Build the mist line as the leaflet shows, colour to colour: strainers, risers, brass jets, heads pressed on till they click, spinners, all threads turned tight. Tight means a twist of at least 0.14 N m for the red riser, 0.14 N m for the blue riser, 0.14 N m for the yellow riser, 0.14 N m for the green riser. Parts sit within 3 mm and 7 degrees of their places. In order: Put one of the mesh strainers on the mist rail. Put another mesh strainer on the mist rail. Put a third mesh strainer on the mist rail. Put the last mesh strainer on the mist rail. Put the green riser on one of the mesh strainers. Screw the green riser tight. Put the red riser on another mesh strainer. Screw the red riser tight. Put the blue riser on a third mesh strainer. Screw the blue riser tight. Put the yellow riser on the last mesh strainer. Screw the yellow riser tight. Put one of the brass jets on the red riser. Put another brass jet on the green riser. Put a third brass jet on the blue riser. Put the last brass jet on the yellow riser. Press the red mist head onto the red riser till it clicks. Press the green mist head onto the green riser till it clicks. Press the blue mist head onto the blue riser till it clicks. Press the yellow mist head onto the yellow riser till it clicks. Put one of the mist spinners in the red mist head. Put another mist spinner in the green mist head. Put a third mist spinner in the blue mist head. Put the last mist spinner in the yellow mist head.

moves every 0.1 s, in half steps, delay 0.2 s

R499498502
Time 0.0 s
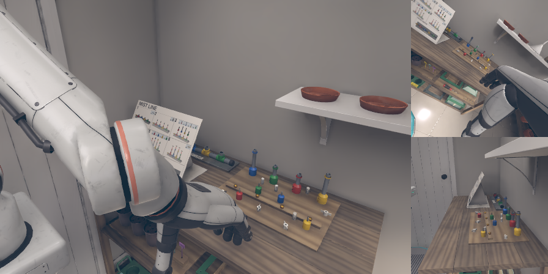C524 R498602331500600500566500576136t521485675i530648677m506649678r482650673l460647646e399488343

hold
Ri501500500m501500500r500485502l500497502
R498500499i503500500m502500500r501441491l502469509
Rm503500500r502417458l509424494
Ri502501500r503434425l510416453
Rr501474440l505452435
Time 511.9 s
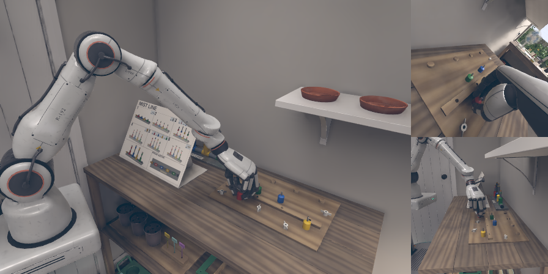C524 R537654449500600500596500471014t522549676i534584678m509585677r486557590l470556581e434523414

R498424510500498500500r500501496l500501497
R495410522500496500500r500501496l500501497
R491408541500494500500
R489412559500492502500r499501496l500501497
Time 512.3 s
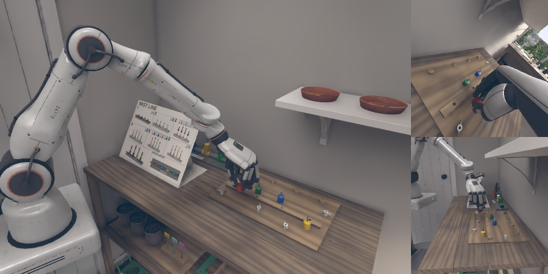C524 R537642450500600500596499472014t522550676i534583678m508585678r486557585l470557576e430520412

R486426577500488502500
R484440585500486500500
R482452592500486500500r500502499l500501499
R481460598502486502500
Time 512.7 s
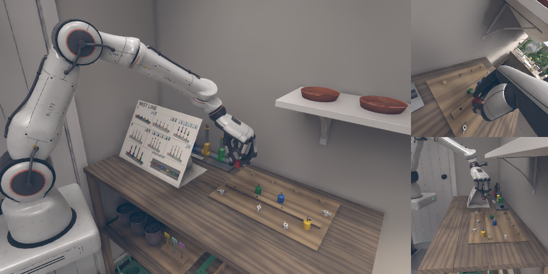C524 R535625464500600499598499479014t522550676i534583678m508585678r486558581l469559573e424517412

R481468600502486502500
R479472600502484500500t501516495r499502499
R472472600502484498500
R465472599502484500500
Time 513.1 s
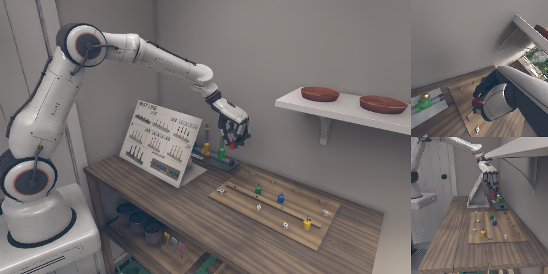C524 R531617486500600499599500489014t522550676i534583678m508585678r486560580l469560572e423519418

R458472593502484500500
R454472590502482500500
R449470587502482500500
R441472584502484500500
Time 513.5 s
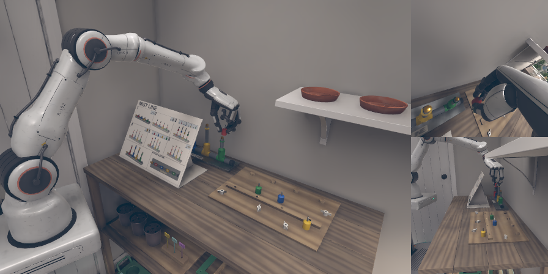C524 R522610510500600499600500503014t521549676i534583678m508585678r485561580l469560572e422523428

R434472578502484500500
R429472575502484500500
R424474570502484500500
R419474564502484500500
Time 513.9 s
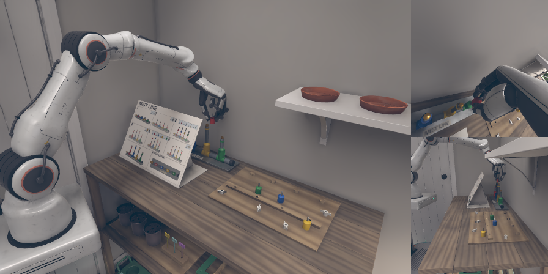C524 R508604529500600499599500516014t521549676i534583678m508585678r485561580l469560572e418525433

R418476560502484500500
R415480562502484500500
R415492562502484502500
R418506560502486502500
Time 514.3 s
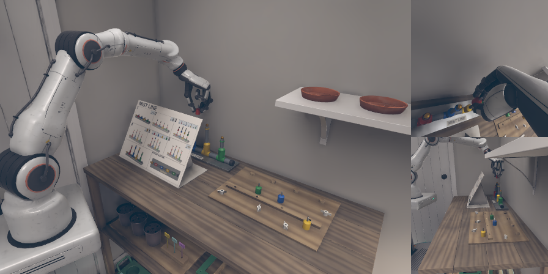C524 R490600543501600499596499527014t521549676i534583678m508585678r485561580l469560572e412525437

R426532552500488502500
R442554541500490500500m500492496
R466562524502492500500
R489550506
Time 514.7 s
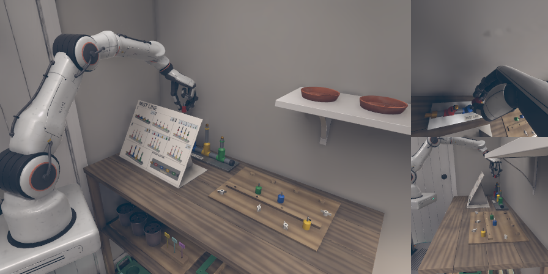C524 R474606555501600499593500536013t521549676i534583678m508585678r485561580l469560572e408528443

R499528496
hold
hold
hold
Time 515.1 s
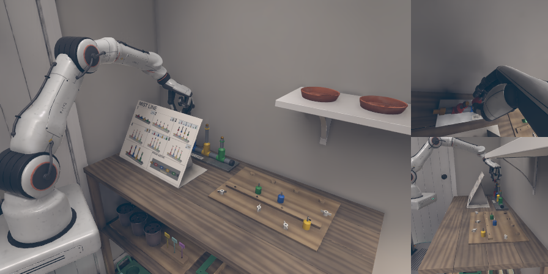C524 R472614557501600499593500538013t521549676i534583678m509585677r485561580l469560572e408529444

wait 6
R501496496
hold
hold
hold
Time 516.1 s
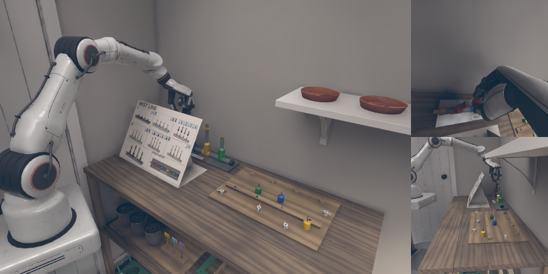C524 R472614557500600500593500538013t521549676i534583678m509585677r485561580l469560572e408528443

R493514505504500501500
R489530512506500501500
R490532510506500501500
R493524505
R496518499
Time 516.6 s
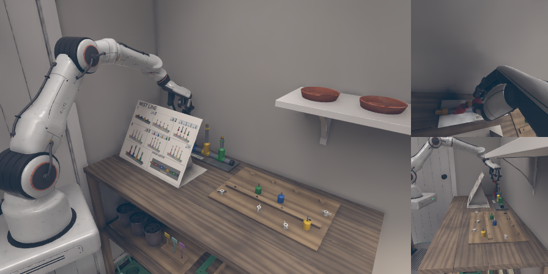C524 R471617558500600502593500538013t521549676i534583678m509585677r485561580l469560572e408529444

R498518498502500500500
R500518498
R500516498
R499510496
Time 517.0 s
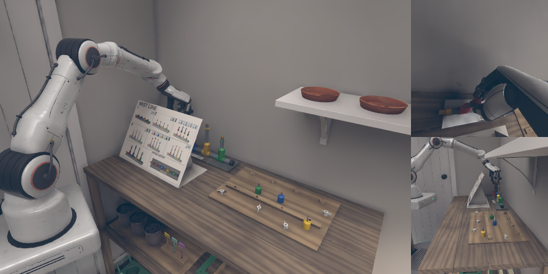C524 R470623559499600504593499538013t521549676i534583678m509585677r485561580l469560572e408530445

R499508496
hold
hold
R499512496t501520494i497488496m500491497
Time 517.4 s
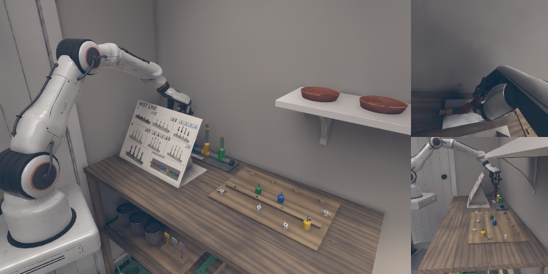C524 R470624560499600504593499538013t521549676i534583678m509585677r485561580l469560572e408530446

R501520496t503529489i497484493m500487494
R501526496t503530488i497483493m499486494
R501532494t503531488
R501536494t504532488i497485495
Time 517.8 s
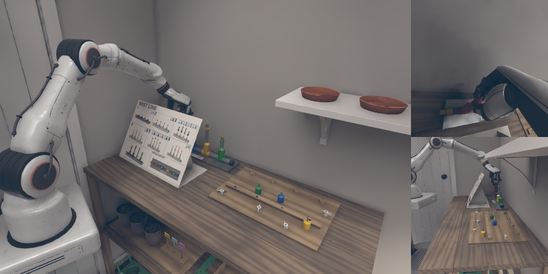C524 R470625560500600504593499538012t521549676i534582677m509584676r485561580l469560572e408531446

R501532494
R501524494
R501514494
R501512494
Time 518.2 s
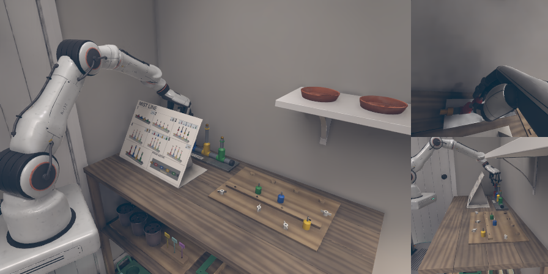C524 R470626560500600505592498538011t521549676i534580677m508583676r485561580l469560572e408531446

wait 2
Rt502517495i498493498m500493498
R501512494498498502500t500499500i500499500m500499500
R501512494498496502500i500501500m500501500
Rt500499500i500501500m500502500
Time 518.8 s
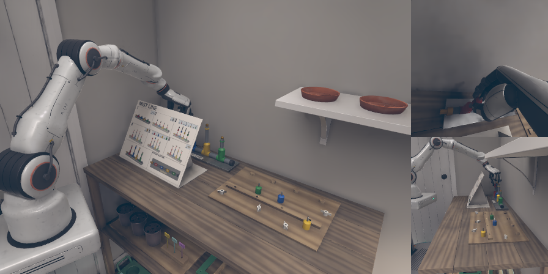C524 R470626560500600504592499538012t521549676i535581678m508584676r485561580l469560572e408531446

R501508496500498500500t500499500i500502500m500503500
R501496496t500498500i500502500m500503500
R499476496500498500500t500492500i500512500m500509501r500497504l501497503
R499456496t500491499i500513499m501508501r501496505l500498504
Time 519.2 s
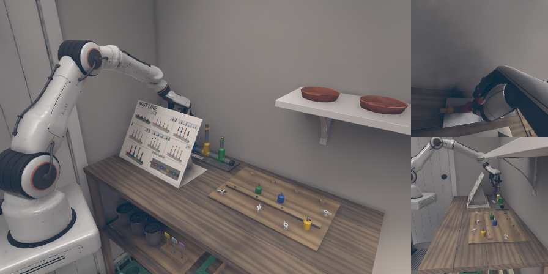C524 R470628559499600503591499540018t521546677i535583678m508587676r485561580l469560572e409531446

R500442498t500495500i499508500m501504501r500498508l501497508
R501442494r500499506l501499505
R509440486500502500500i499499501m500500501
R522436472500506500500r500500503l501500502
